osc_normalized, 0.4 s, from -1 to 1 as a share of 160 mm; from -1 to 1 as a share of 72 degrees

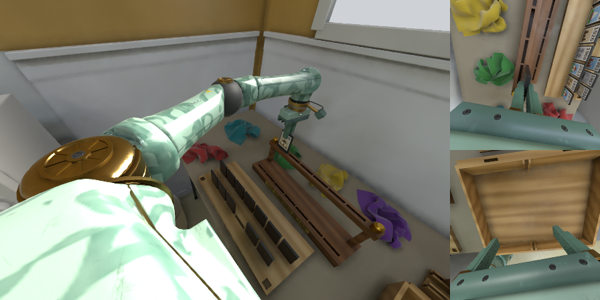R 352 -355 981, 1 0 -100, 1 -100 0, 110. L 623 316 1014, -2 -1 -100, -98 21 1, 7. Base. Camera 108 66 1406, 45 58 -68, 79 -61 0

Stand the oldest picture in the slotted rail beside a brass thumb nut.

[0.000, 0.000, 0.000, 0.000, 0.000, 0.000, -0.99, 0.009, 0.003, -0.003, -0.006, -0.003, 0.015, 1.00, 0.000, 0.000, 0.000]
